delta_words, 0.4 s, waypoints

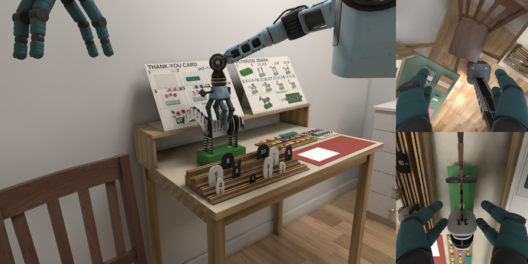R 78 245 1086, 1 100 1, -55 0 84, 66, tips 19 -41 131, 19 41 131, -19 35 131, -19 -35 131. L -205 -20 458, 0 100 0, 45 0 89, 112, tips 19 66 131, 19 -66 131, -19 -66 131, -19 66 131. Base. Camera 427, -1 26 96, 100 4 0

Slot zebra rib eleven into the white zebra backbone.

R down 20 tipaway 0 open 1t500501500m500492499r500508499 L right 0 B500500500
